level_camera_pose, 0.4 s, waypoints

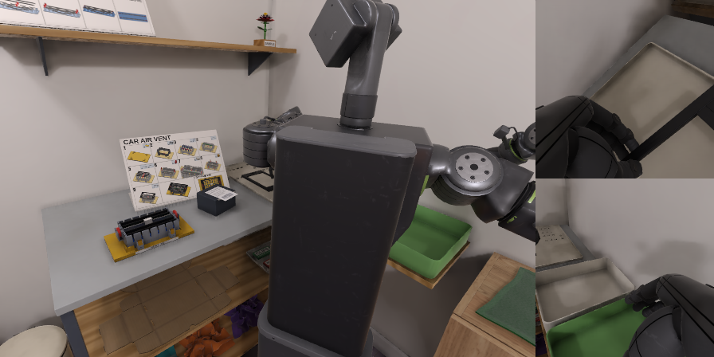R 533 271 683, -51 85 10, 23 2 97, 81, tips 13 -10 103, 18 89 104, 3 90 105, -11 90 102, -24 88 86. L 49 513 1213, -4 100 -3, -76 -5 -65, 6, tips 12 -30 104, 20 -48 105, 5 -48 104, -8 -35 47, -18 -35 43. Base. Camera 578, 1 40 92, 100 -4 0
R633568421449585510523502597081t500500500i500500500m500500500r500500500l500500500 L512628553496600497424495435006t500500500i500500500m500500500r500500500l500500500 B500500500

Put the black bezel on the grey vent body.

L484608535499600491447492416000t503479492i498509497m499509496
